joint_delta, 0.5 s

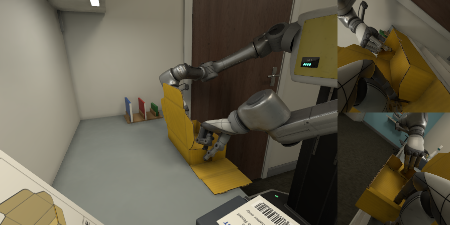R joints 42 48 -40 96 94 -69 -49, 624 -189 41, 1 9 -100, 3 100 9, 14, tips 15 30 134, 17 72 135, 7 47 77, -11 43 69. L joints 72 47 -103 104 11 -17 41, 638 27 36, 43 -5 -90, -13 98 -12, 0, tips 17 -41 134, 18 -54 135, 7 -48 68, -11 -46 61. Torso joints 766. Base. Camera 892 441 343, -30 -90 -32, -95 32 -2

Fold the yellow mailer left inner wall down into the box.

R542514506555490479604509t499495500i500504500m500500503r500500502 L500500500500500499500501t502475489i505525487m500501500r500500500 B500500500
